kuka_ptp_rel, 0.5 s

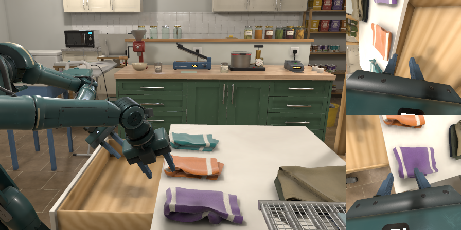R joints 93 34 -102 73 -76 51 -60, 625 -135 938, 30 40 -86, 94 1 34, 55. L joints 60 46 -87 127 16 -77 -1, 462 131 876, 72 -7 -69, -70 -5 -72, 33. Torso joints 383. Base. Camera 696 -895 1312, -5 96 -28, 100 5 0

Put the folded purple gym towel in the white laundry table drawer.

R: PTP_REL {A1 -1.59, A2 -0.28, A3 -0.27, A4 -0.50, A5 -0.59, A6 -1.43, A7 -0.39}
L: PTP_REL {A1 6.04, A2 -13.99, A3 6.53, A4 -18.09, A5 20.70, A6 2.14, A7 -8.14}
L: GRIP(37.7)
